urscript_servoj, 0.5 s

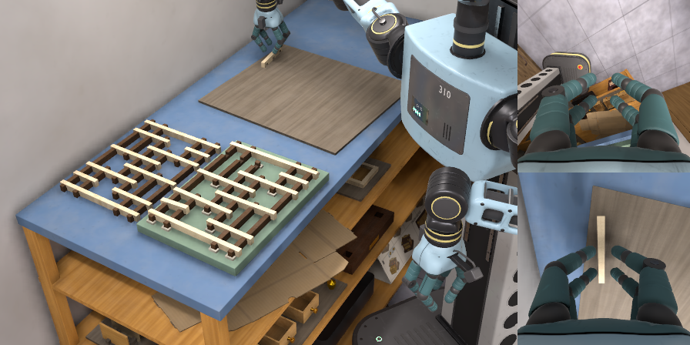R joints 63 105 -91 43 -72 75 -11, 111 -807 857, -11 -8 -99, -61 79 0, 19, tips 18 -18 131, 19 18 131, -19 18 131, -19 -18 131. L joints 72 91 -62 132 -83 97 45, 342 330 945, 1 -1 -100, 100 6 1, 20, tips 19 18 131, 19 -18 131, -19 -18 131, -19 18 131. Torso joints 626. Base. Camera 956 1053 1911, -31 -74 -60, -90 42 -6
servoj([1.0940, 1.8343, -1.5928, 0.7528, -1.2596, 1.3145, -0.1935]) # right
rq_move(211) # right
set_thumb([0.018, -0.018, 0.131]) # right
set_index([0.019, 0.018, 0.131]) # right
set_middle([-0.019, 0.018, 0.131]) # right
set_ring([-0.019, -0.018, 0.131]) # right
servoj([1.2602, 1.5816, -1.0740, 2.2956, -1.4444, 1.6949, 0.7785]) # left
rq_move(210) # left
set_thumb([0.019, 0.018, 0.131]) # left
set_index([0.019, -0.018, 0.131]) # left
set_middle([-0.019, -0.018, 0.131]) # left
set_ring([-0.019, 0.018, 0.131]) # left
set_torso([0.626])
set_base([0.000, 0.000, 0.0000])

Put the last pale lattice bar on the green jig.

servoj([1.0952, 1.8017, -1.6149, 0.6960, -1.2444, 1.3058, -0.2100]) # right
rq_move(212) # right
servoj([1.2601, 1.5807, -1.0740, 2.2955, -1.4450, 1.6960, 0.7792]) # left
set_thumb([0.019, 0.017, 0.131]) # left
set_ring([-0.019, 0.018, 0.130]) # left
set_base([0.000, 0.000, 0.0003])
